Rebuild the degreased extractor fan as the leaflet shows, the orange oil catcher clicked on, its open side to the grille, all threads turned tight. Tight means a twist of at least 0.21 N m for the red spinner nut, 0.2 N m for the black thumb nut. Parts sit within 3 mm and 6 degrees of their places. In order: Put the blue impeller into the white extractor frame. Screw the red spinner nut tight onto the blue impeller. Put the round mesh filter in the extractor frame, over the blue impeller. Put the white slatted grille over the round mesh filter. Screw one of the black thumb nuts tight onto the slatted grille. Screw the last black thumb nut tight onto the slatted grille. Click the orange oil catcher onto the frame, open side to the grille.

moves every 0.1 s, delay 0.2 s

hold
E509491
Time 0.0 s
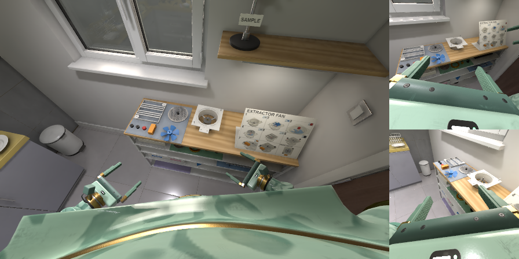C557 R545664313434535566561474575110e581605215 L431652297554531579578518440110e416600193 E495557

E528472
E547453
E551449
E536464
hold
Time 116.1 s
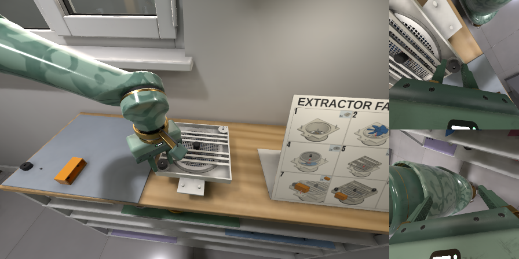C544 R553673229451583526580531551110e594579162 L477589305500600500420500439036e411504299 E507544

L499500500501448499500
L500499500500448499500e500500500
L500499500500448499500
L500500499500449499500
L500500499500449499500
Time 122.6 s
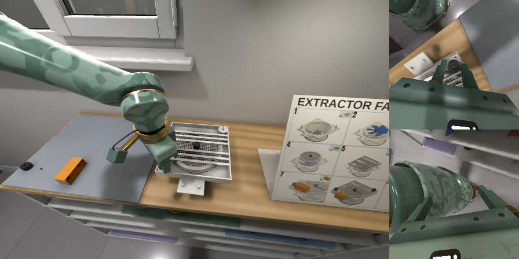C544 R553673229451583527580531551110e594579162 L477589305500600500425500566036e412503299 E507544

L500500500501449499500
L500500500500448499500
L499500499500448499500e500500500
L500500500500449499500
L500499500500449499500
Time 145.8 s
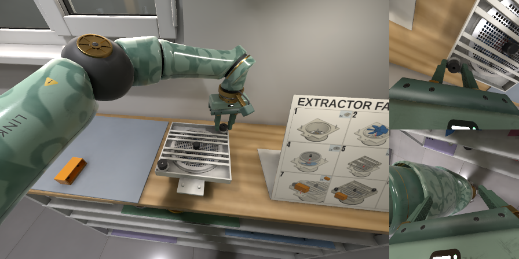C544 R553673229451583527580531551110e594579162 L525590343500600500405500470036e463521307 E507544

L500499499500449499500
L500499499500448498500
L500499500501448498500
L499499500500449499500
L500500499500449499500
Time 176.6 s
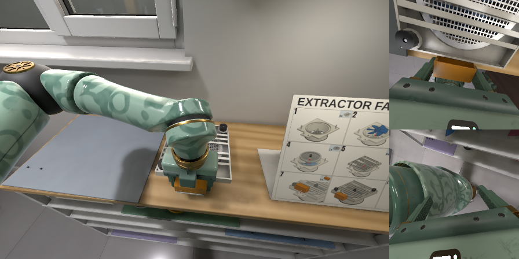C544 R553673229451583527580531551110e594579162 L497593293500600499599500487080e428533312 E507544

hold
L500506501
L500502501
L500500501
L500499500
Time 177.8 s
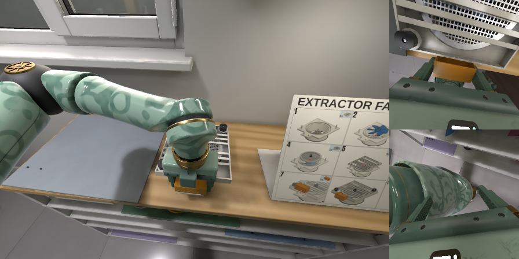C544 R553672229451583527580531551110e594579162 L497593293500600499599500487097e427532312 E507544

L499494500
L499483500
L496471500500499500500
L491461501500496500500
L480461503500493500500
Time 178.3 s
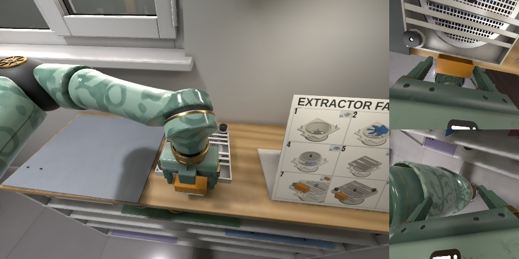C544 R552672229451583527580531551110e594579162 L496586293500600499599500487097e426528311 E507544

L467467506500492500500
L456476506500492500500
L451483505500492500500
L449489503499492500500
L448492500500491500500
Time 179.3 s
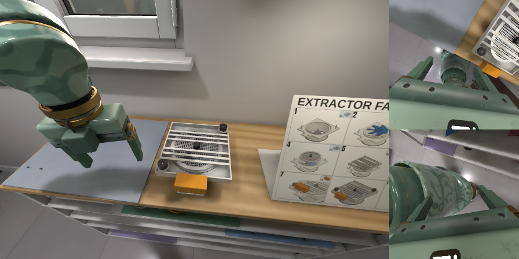C544 R553672229451583527580531551110e594579162 L451567295501600500599499516097e380523285 E507544

hold
L498500500
hold
hold
hold
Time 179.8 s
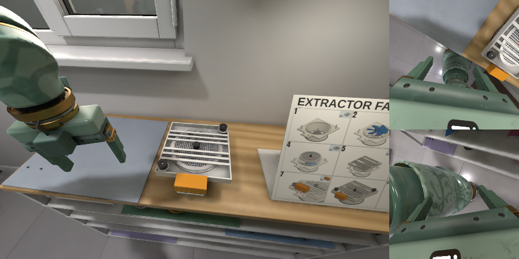C544 R553672229451583527580531551110e594579162 L446567294500600500598500519097e377524280 E507544

hold
hold
hold
hold
hold
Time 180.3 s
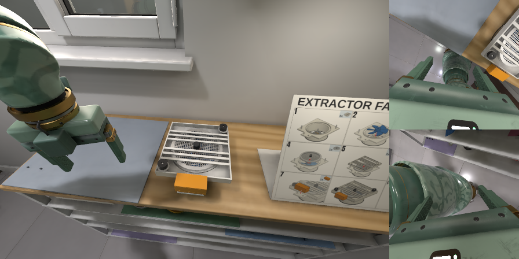C544 R553672229451583527580531551110e594579162 L446567294500600500598500519097e377524281 E507544

hold
hold
hold
hold
hold
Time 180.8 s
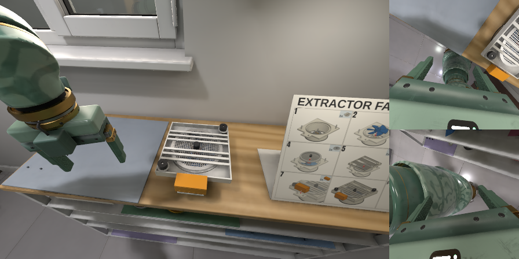C544 R553672229451583527580531551110e594579162 L446567294500600500598500519097e377524281 E507544

done
